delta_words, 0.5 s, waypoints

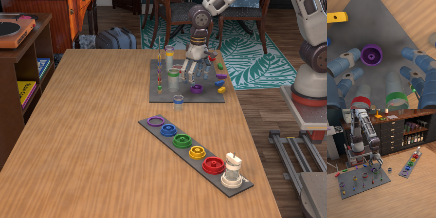R 136 695 1522, -1 100 0, -66 -1 -76, 65, tips 19 -41 146, 18 40 146, -18 41 146, -18 -41 146. Base. Camera 772, 1 48 88, 100 -1 0

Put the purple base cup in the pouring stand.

R right 8 down 26 away 23 tipaway 0 open 1t500500500i500501500m500500500 B500501500
